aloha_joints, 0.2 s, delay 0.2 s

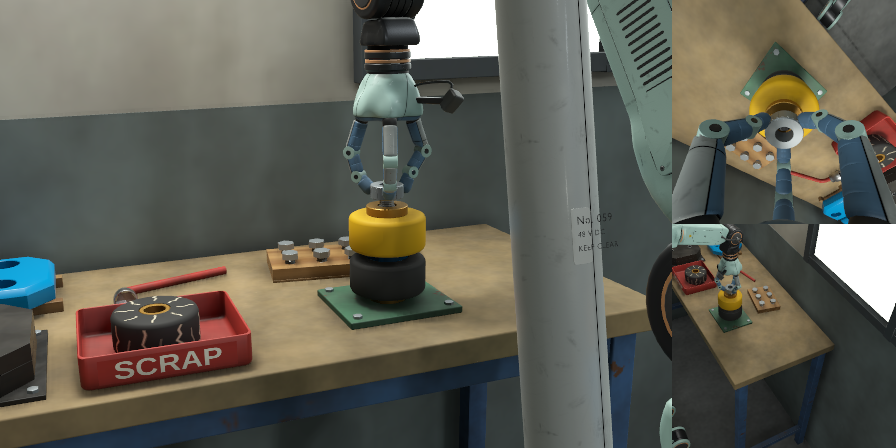R joints -10 12 87 -2 71 -89, 472 85 168, -1 0 -100, -18 98 0, 37, tips 0 -25 145, 22 13 145, -24 14 146. Torso joints 174. Base. Camera -443 477 377, 91 -32 -25, -33 -94 -2
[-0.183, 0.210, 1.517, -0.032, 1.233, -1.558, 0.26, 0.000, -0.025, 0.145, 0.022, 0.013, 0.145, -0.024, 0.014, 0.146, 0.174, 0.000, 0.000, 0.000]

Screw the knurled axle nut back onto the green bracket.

[-0.184, 0.212, 1.517, -0.030, 1.237, -0.959, 0.15, 0.000, -0.003, 0.134, -0.007, -0.003, 0.127, 0.007, -0.004, 0.127, 0.174, 0.000, 0.000, 0.000]
